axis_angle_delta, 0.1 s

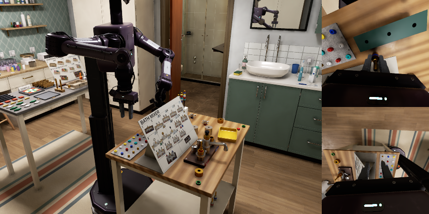R 204 -470 312, 0 0 -100, -96 29 0, 34. L 321 -86 68, 0 0 -100, 74 67 0, 21. Base. Camera 494 -1507 814, -11 91 -40, 99 12 -1

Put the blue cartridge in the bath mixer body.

right position: 0.0 0.0 0.0
left position: 0.4 0.6 4.8; gripper: 1.6
base: 0.0 0.0 0.0
